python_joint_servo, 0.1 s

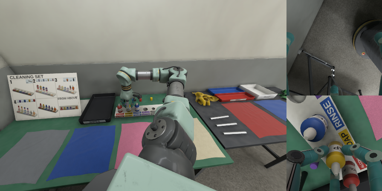R joints 50 93 -50 113 -123 108 110, 329 -512 63, 0 0 -100, 56 83 0, 27, tips 0 -19 146, 19 12 146, -19 13 146. L joints 124 46 -112 82 -107 118 -97, 524 330 238, 0 0 -100, 0 -100 0, 142, tips 0 82 147, 71 -41 147, -71 -41 147. Torso joints 267. Base. Head -69 35. Camera 56 -83 519, 29 -76 -58, -93 -36 0
right.servo_j([0.874, 1.622, -0.875, 1.979, -2.149, 1.890, 1.926])
right.gripper.move(0.027)
right.move_thumb(0.000, -0.019, 0.146)
right.move_index(0.019, 0.012, 0.146)
right.move_middle(-0.019, 0.013, 0.146)
left.servo_j([2.164, 0.798, -1.962, 1.437, -1.875, 2.062, -1.687])
left.gripper.move(0.142)
left.move_thumb(0.000, 0.082, 0.147)
left.move_index(0.071, -0.041, 0.147)
left.move_middle(-0.071, -0.041, 0.147)
torso.move(0.267)
base.move(0.000, 0.000, 0.000)
head.move(-1.202, 0.620)

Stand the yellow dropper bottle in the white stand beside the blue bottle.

right.servo_j([0.873, 1.620, -0.876, 1.978, -2.151, 1.887, 1.927])
right.gripper.move(0.026)
right.move_thumb(0.000, -0.020, 0.146)
head.move(-1.201, 0.620)
